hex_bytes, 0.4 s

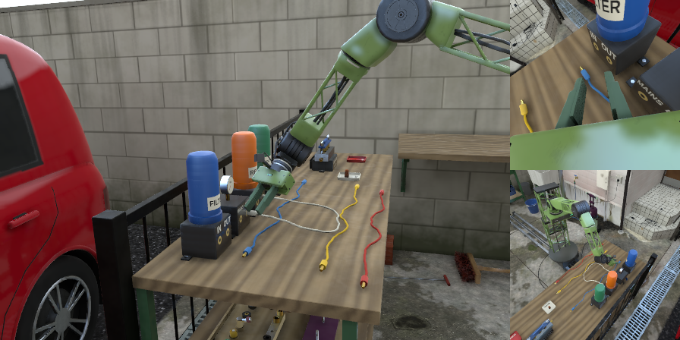R -21 397 1114, -55 60 -58, -73 0 68, 32. Base. Camera 492, -1 24 97, 100 3 0

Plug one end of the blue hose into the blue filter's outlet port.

8536B1AD8A0C79F66EB04800800800
